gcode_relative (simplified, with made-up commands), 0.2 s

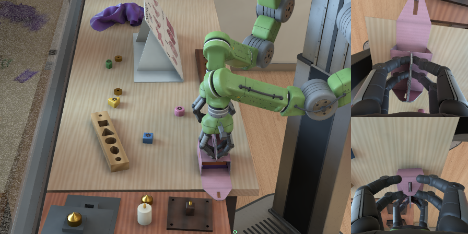R 357 -74 111, 9 13 -99, -85 53 0, 27, tips 18 -22 130, 18 21 130, -18 21 130, -18 -21 130. L 409 13 68, -3 0 -100, 89 -46 -3, 0, tips 18 11 142, 18 -5 141, -18 -8 141, -18 8 143. Base. Camera 1355 1088 1175, -49 -66 -57, -82 57 3

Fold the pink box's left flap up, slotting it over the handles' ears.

T1 G91 G1 X0.6 Y1.3 Z0.7 A0.0 B0.0 C0.0 S30.1
T2 G91 G1 X0.2 Y0.1 Z1.9 A0.0 B0.0 C0.0 S3.0
T2 M100 (thumb) 0.0 1.3 -0.1
T2 M100 (index) 0.0 -3.0 0.0
T2 M100 (middle) 0.0 -3.0 0.0
T2 M100 (ring) 0.0 3.5 0.1
